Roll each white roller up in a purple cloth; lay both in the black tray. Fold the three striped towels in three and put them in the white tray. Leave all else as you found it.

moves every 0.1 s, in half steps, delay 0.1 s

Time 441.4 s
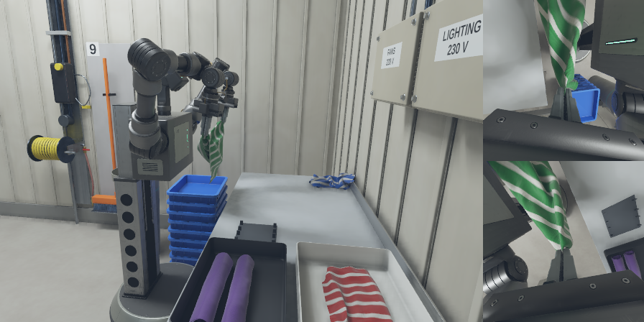C515 R464552548483598502590517461003e428485500 L477552648483599503410483540003e467484711

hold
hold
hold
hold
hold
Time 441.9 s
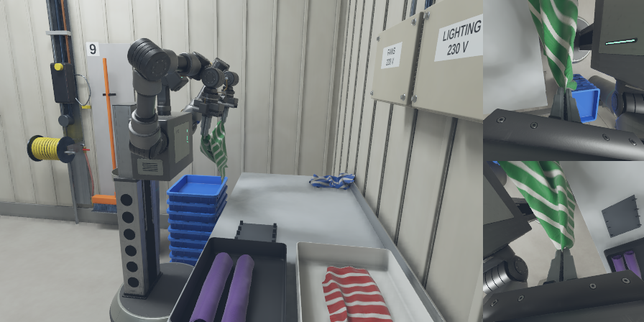C515 R464552548483598502590517461003e428485500 L477552648483599503410483540003e467484711

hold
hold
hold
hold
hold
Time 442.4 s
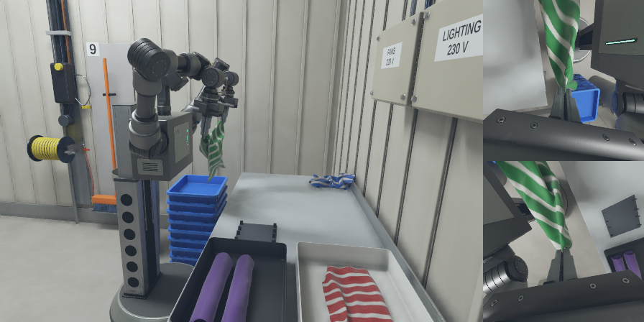C515 R464552548483598502590517461003e428485500 L476552648483599503410483540003e467484711

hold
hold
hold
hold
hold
